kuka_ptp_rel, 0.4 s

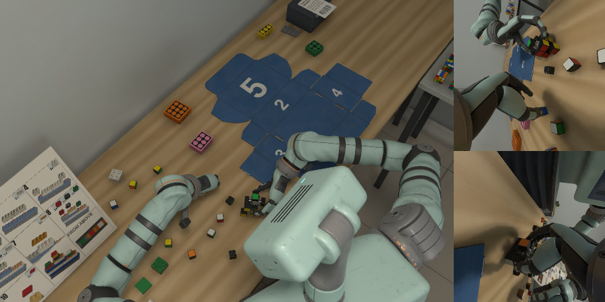R joints 44 59 -44 114 127 -67 -100, 414 -97 36, 39 55 -73, -81 59 1, 50, tips 12 10 105, 20 73 105, 6 73 105. L joints 57 39 -46 109 77 -69 -16, 511 12 61, 44 -6 -90, 6 100 -4, 18, tips 13 -18 104, 13 -60 106, 5 -37 62. Torso joints 184. Base. Camera -49 247 1185, 47 -26 -84, -49 -87 -1

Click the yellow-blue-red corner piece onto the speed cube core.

R: PTP_REL {A1 5.48, A2 -1.33, A3 -4.59, A4 2.13, A5 -7.19, A6 -0.20, A7 9.65}
R: GRIP(34.6)
L: PTP_REL {A1 -0.03, A2 0.02, A3 0.02, A4 -0.03, A5 0.04, A6 0.04, A7 -0.07}
L: GRIP(18.1)
